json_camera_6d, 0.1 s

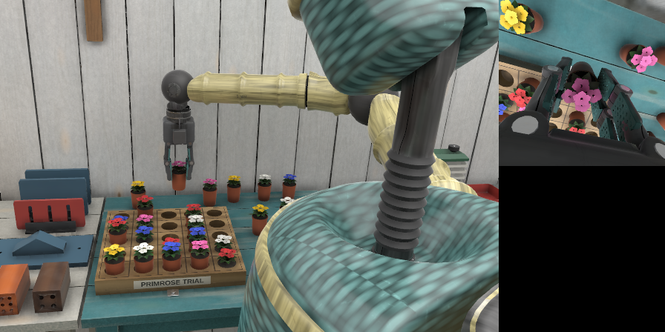R -192 13 1296, -5 93 37, 98 -2 20, 38. Base. Camera 1475, 5 -93 -37
{"arm": {"position": [-0.192, 0.013, 1.296], "rotation": [-0.190, -0.377, 0.907, 0.980, -0.024, 0.196], "gripper": 0.038}, "base": [0.000, 0.000, 0.000]}

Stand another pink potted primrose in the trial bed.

{"arm": {"position": [-0.198, 0.017, 1.253], "rotation": [-0.191, -0.375, 0.907, 0.980, -0.024, 0.196], "gripper": 0.036}, "base": [0.000, 0.000, 0.000]}
